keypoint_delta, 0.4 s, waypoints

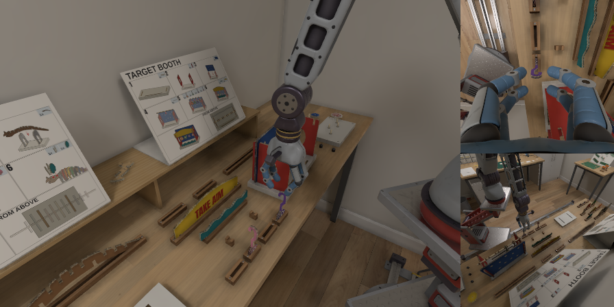R 135 465 554, 0 100 0, -79 0 62, 33, tips 18 -24 147, 18 24 146, -18 25 146, -18 -25 146. Base. Camera 1387, -1 55 84, 100 2 0

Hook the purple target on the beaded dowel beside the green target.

R529518509473504517473491515t500500500i500500500m500499500r500500500 B500500500
